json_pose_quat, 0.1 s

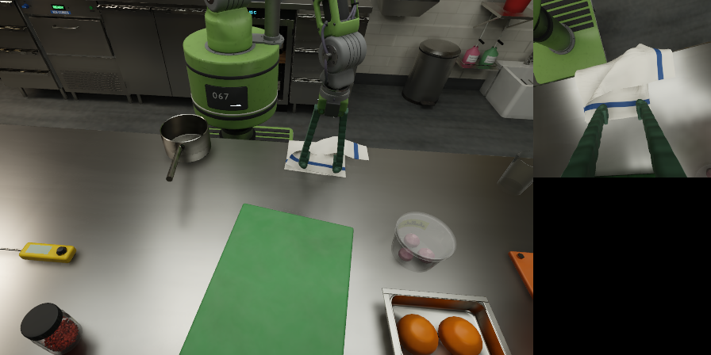R 464 318 22, 1 0 -100, 10 99 0, 72. Camera 1120 204 611, -70 -4 -71, -8 100 2
{"arm": {"position": [0.464, 0.318, 0.022], "rotation": [0.006, 0.053, 0.999, -0.001], "gripper": 0.072}}

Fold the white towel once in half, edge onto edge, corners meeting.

{"arm": {"position": [0.428, 0.322, 0.019], "rotation": [0.000, 0.031, 1.000, 0.000]}}
